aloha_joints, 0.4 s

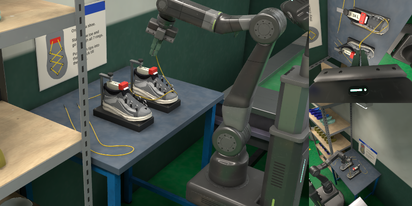R joints -8 -4 82 1 83 74, 425 -8 271, 32 7 -94, -86 -39 -32, 4. Torso joints 302. Base. Camera -530 1361 859, 51 -74 -44, -82 -58 3
[-0.142, -0.061, 1.425, 0.024, 1.444, 1.300, 0.04, 0.302, 0.000, 0.000, 0.000]

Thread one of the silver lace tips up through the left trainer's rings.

[-0.342, 0.007, 1.154, -0.105, 1.649, 1.293, 0.00, 0.301, 0.000, 0.000, 0.000]
